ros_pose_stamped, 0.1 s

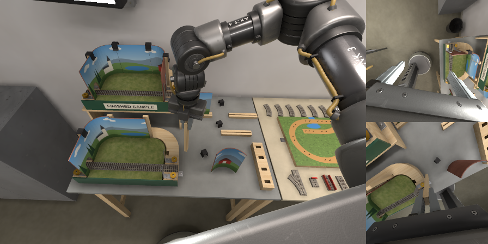R 483 -122 270, -1 0 -100, -55 -83 0, 11. L 331 401 498, 0 0 -100, 82 -57 0, 110. Base. Head -14 52. Camera 123 -18 767, 60 -15 -79, -24 -97 0
right_pose: {position: {x: 0.4834, y: -0.1221, z: 0.2698}, orientation: {x: 0.958, y: -0.288, z: -0.003, w: 0.001}}
right_gripper: {position: 0.0113}
left_pose: {position: {x: 0.3307, y: 0.4005, z: 0.4980}, orientation: {x: 0.887, y: 0.462, z: -0.001, w: 0.002}}
left_gripper: {position: 0.1100}
base: {forward: 0.0000, left: 0.0000, turn_left: 0.000}
head: {pan: -0.245, tilt: 0.907}

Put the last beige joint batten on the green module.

right_pose: {position: {x: 0.4971, y: -0.0719, z: 0.2690}, orientation: {x: 0.980, y: -0.199, z: 0.001, w: 0.000}}
right_gripper: {position: 0.0000}
left_pose: {position: {x: 0.3307, y: 0.4004, z: 0.4980}, orientation: {x: 0.887, y: 0.462, z: -0.001, w: 0.002}}
